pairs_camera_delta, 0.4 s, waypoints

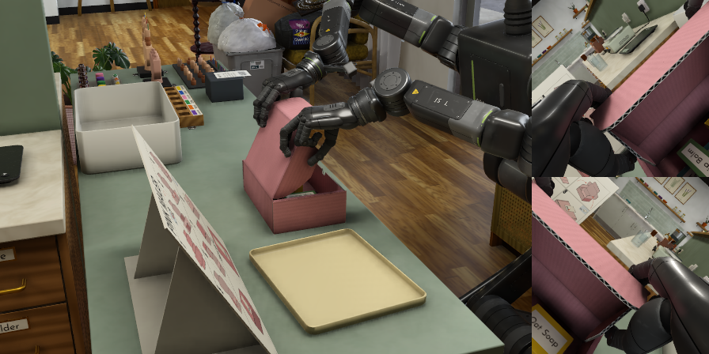R 16 -119 1499, -33 93 13, -75 -18 -64, 37, tips 13 24 124, 24 78 126, 6 74 125, -10 40 60, -21 40 55. L 69 -44 1324, -41 83 39, 91 40 10, 37, tips 13 -22 123, 24 -77 126, 6 -72 125, -10 -40 61, -21 -39 56. Base. Camera 636, -3 -92 -39

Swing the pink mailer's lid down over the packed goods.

R: position x=+11 y=+24 z=+29 rotation rx=+0.7 ry=+0.4 rz=-1.5 grip=-2 thumb thumb_x=+2 thumb_y=-2 thumb_z=+0 index index_x=+0 index_y=-6 index_z=-1 middle middle_x=+0 middle_y=-1 middle_z=+0 ring ring_x=-1 ring_y=+1 ring_z=+2 little little_x=+0 little_y=+0 little_z=+1 | L: position x=+18 y=+34 z=+3 rotation rx=-0.2 ry=+0.7 rz=-1.5 grip=-2 thumb thumb_x=+1 thumb_y=+2 thumb_z=+0 index index_x=+0 index_y=+6 index_z=-1 middle middle_x=+0 middle_y=+2 middle_z=+0 ring ring_x=+0 ring_y=-1 ring_z=+0 little little_x=+0 little_y=-1 little_z=+0 | base forward=+0 left=+0 turn_left=+0.0
